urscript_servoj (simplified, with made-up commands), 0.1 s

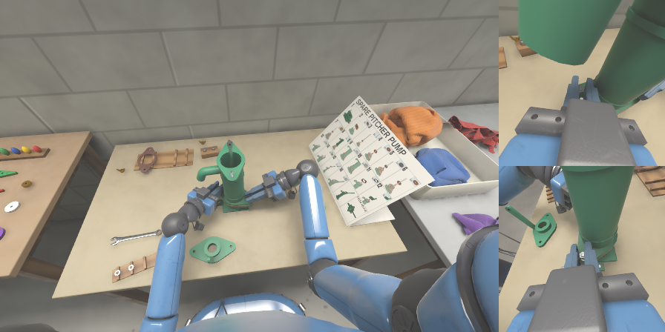R joints 5 11 98 66 -107 -77, 479 -53 75, -9 88 -47, 100 10 0, 14. L joints -8 -10 117 38 -45 -38, 537 57 75, 77 -54 -34, -57 -82 0, 14. Torso joints 516. Base. Camera 106 -9 716, 63 -7 -78, -11 -99 0
right: servoj([0.0808, 0.1969, 1.7050, 1.1502, -1.8755, -1.3488])
right: rq_move(217)
left: servoj([-0.1322, -0.1767, 2.0377, 0.6545, -0.7914, -0.6662])
left: rq_move(216)
set_torso([0.516])
set_base([0.000, 0.000, 0.0000])

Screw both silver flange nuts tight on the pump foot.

right: servoj([0.0832, 0.1629, 1.7547, 1.1310, -1.8274, -1.3070])
right: rq_move(228)
left: servoj([-0.0917, -0.1576, 2.0159, 0.7540, -0.8526, -0.7694])
left: rq_move(230)
set_base([0.000, 0.000, -0.0002])
